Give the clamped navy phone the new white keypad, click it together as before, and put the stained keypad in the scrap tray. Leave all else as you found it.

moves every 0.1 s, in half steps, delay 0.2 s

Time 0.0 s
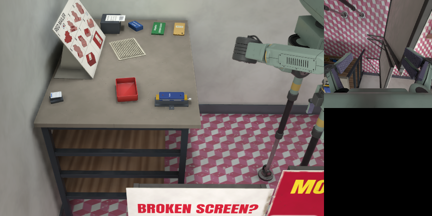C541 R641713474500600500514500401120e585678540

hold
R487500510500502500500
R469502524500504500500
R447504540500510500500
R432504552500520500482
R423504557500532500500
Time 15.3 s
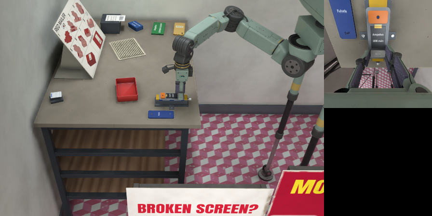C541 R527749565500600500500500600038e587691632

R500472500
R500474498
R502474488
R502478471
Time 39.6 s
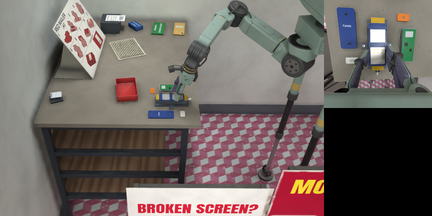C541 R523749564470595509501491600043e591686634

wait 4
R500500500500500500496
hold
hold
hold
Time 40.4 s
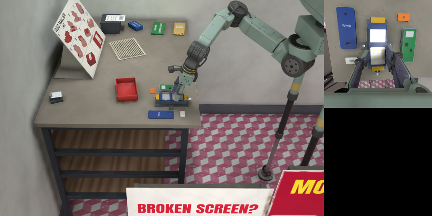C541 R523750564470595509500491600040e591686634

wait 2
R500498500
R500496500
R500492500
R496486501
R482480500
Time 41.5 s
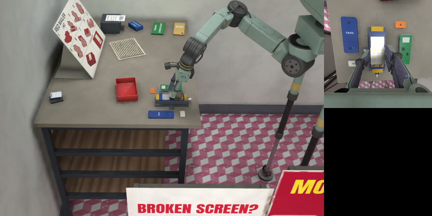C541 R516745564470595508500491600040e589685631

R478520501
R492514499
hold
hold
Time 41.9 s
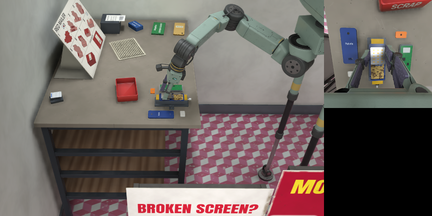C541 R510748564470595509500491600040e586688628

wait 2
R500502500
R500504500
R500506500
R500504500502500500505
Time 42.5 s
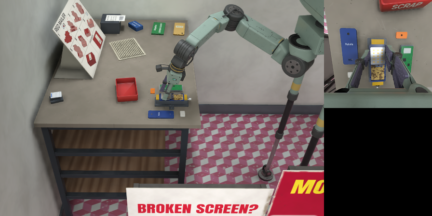C541 R510749564470595509500491600040e586688629

hold
hold
hold
hold
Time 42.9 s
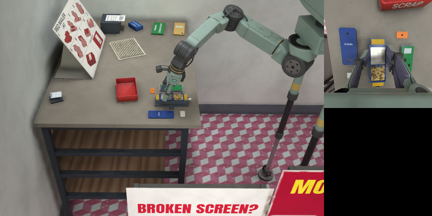C541 R510749564470595509500490600045e585688628

hold
R500496500
R502490502500500500496
R512480500
R526474500
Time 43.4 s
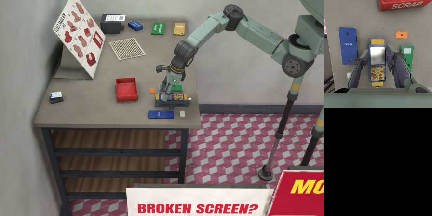C541 R510748564470595509501490600042e586687628

R544482498498500498500
R556496498e518510530
R548510499e510532531
R532520500e503530520
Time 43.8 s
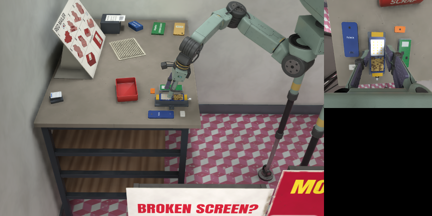C541 R519745564471595508500491600041e589686632

R516520500
R506514499
R500508500
hold
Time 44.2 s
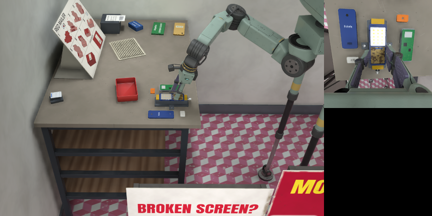C541 R523748564471595508501491600041e590690635

hold
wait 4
R500502502500500502500
R500504502501500504500
R500504502
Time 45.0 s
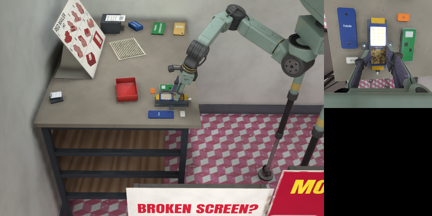C541 R523749564471595508500491600041e590690635

R500506500
R500508500
hold
R500506500
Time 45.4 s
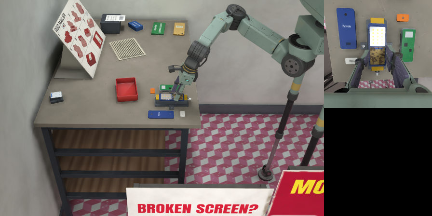C541 R523750564469595509501491600041e590691636

hold
hold
R500506500500500500497
hold
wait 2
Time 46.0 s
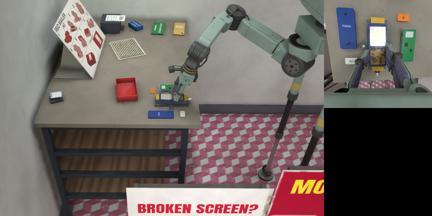C541 R523750564469595509501491600040e590691636

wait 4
R500502500
R500500500
R500498500
R500494500
R500486500
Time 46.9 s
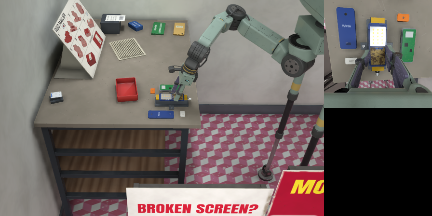C541 R523750564469595509500491600040e590690636

R496478501
R477476507
R452476515500498500500
R425484524500496500500
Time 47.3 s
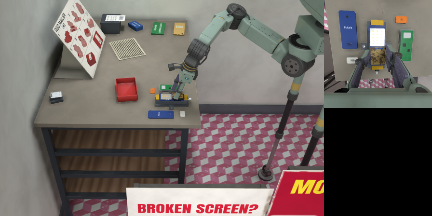C541 R520745565469595509500491600040e590689635

R409494529500494500500
R403500531500492500500
R401500532500490502500
R399500532500490502500
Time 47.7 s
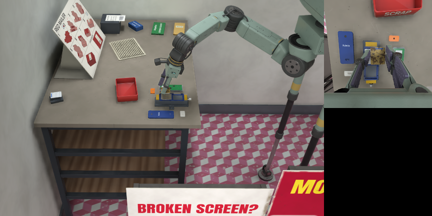C541 R503743570470595507496491600040e585691630

R399500532500490502500
R401502532500490502500
R399502532500492502500
R413504528500494502500
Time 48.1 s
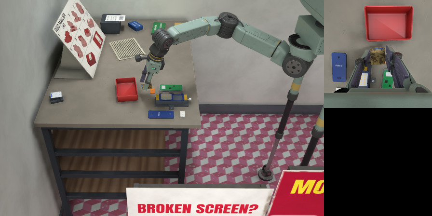C541 R482743577470595505489492599040e578696620

R425508524501496504500
R446514517503498504500
R463518511
R480514505
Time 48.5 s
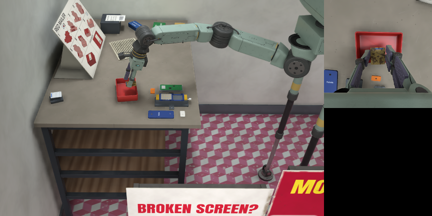C541 R466745583469595503486492599040e571700605

hold
hold
hold
hold
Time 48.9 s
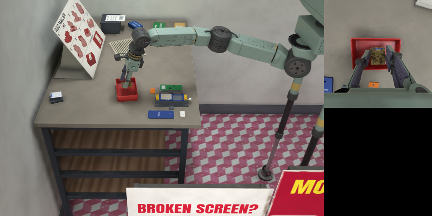C541 R464747583469595504486491599040e570701602

R500520498
R499538496
R499544496
R500536498
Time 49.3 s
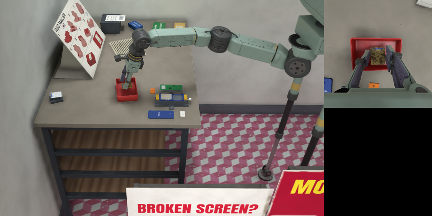C541 R464751583468595504486491599040e570703602

R500520500
R500508502500500500504
R500504500
R500502500
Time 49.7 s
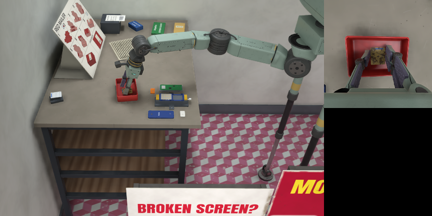C541 R464756583468595504486491599041e570705604

hold
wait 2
R500488500
R500474500
R500462500
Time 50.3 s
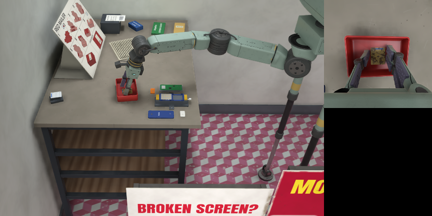C541 R464756583469595504486491599044e570705603

R502454500500500500516
R516456500500504498500
R530466500500510498500
R533482504500510498500
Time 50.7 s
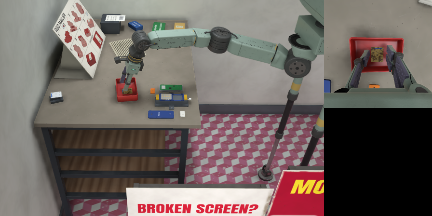C541 R464747583469595504486491599046e571700603

R527496502
R516500500498502498500
R506500499
hold
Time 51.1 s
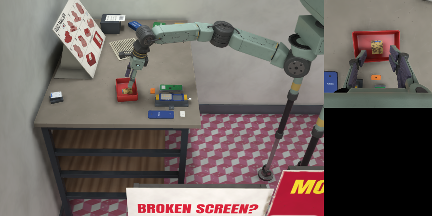C541 R470744583470595506491491599060e573698610

hold
hold
B505498501
B513493504
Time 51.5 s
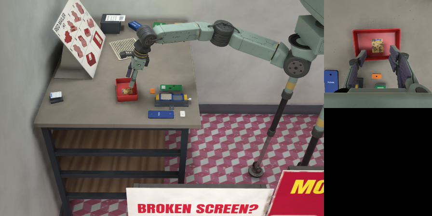C541 R471744583470595505492492599060e573698610

B522488506
B531484509
B540480511
B547476513
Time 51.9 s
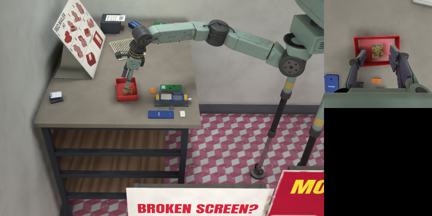C541 R462744582470595505490492599060e564698611

B552473514
B557471516
B559471517
B560470517
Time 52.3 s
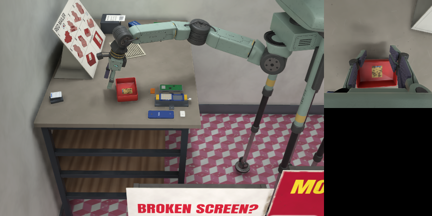C541 R439744579470595503486492599060e540698612

B560470517
B559470516
B558471516
B553473515
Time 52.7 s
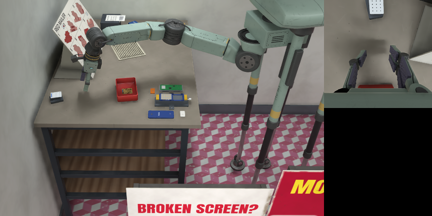C541 R412744574470595502481492598060e511698612

B547476513
B539480511
B533483509
B525487507
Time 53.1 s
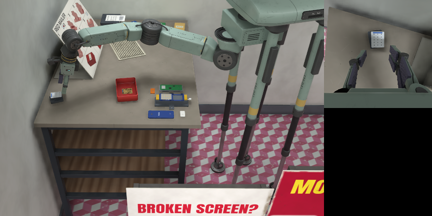C541 R391744570470595501477492597060e488698612

B515492504
B506497502
hold
hold
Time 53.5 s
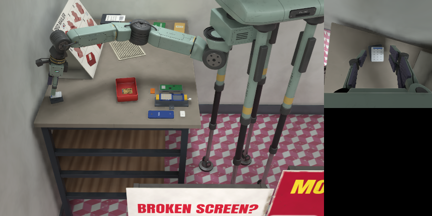C541 R383744568470595500475492597060e480698611

hold
hold
hold
R500510502500500502488
R500522504
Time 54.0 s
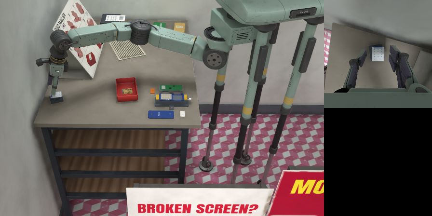C541 R384744568470595500475492597060e480698611

R500530504500502502500
R500530502500502504500
R500524500
R498514502
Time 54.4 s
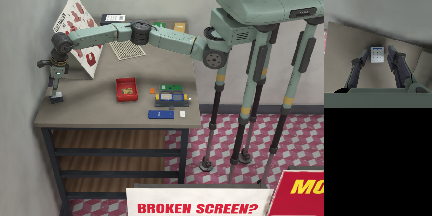C541 R383749568468595501477491597048e480700614

R500506500
R500504500
hold
hold
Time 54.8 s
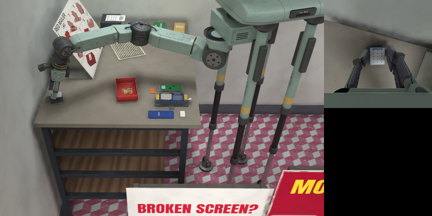C541 R383751568467594501477491597048e480701615

R500500500500500500491
hold
hold
hold
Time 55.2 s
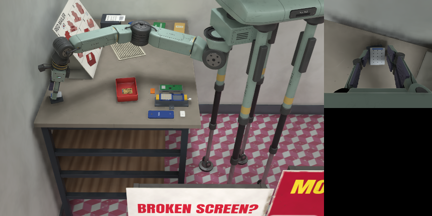C541 R383752569467594501477491597044e480701615

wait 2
R500494500
R500486500
R500474500
R500466500
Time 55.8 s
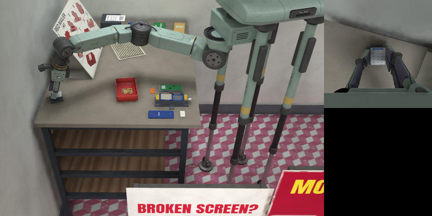C541 R383750569467594501477491597040e480701615

R500466498
R500476498
R500486500
hold
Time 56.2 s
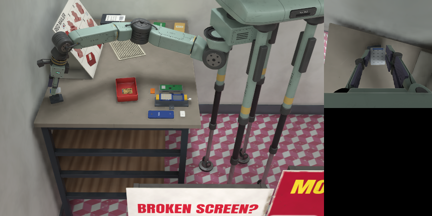C541 R383744568467594501477491597040e481698613

hold
hold
B497501499
B491505498
B482510495
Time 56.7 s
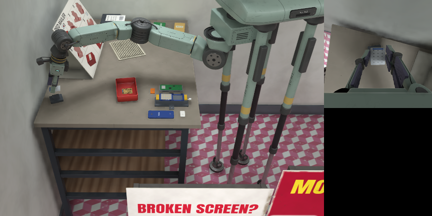C541 R383743569467594501477491597040e481697613

B473515492
B464519490
B458522488
B451526485
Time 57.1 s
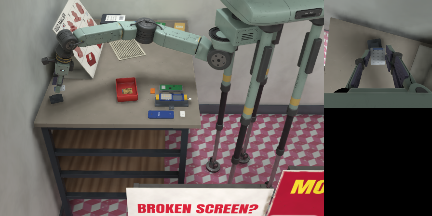C541 R392743571467595501478491597040e493697614

B446530484
B442532483
B439533483
R502498500 B439532483
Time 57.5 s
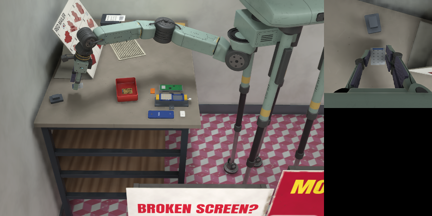C541 R418744577467595503483491598040e518697615

B441532483
B444531483
B447529484
B451526486
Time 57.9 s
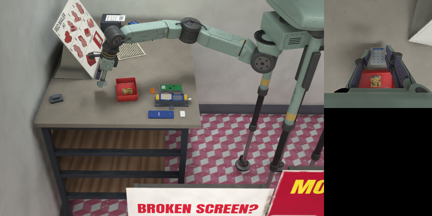C541 R442743581467594504488491599040e547697615

B458523488
B466519490
B474514492
B483509495
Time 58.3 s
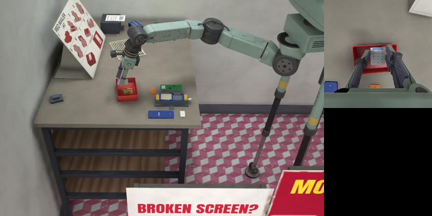C541 R463743584467594506492491599040e568697613

B492504498
hold
hold
hold
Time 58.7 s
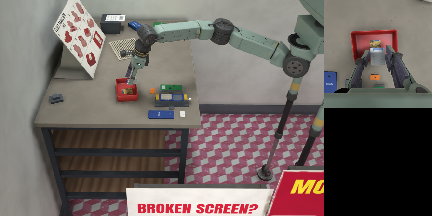C541 R470743584468594506493491599040e573697613

hold
hold
hold
R512492496
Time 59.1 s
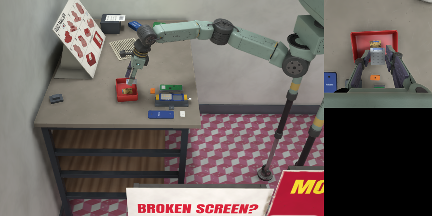C541 R469743584468594506493491599040e573697613

R525484491
R546484484
R565490475500502500500
R583494470500504500500
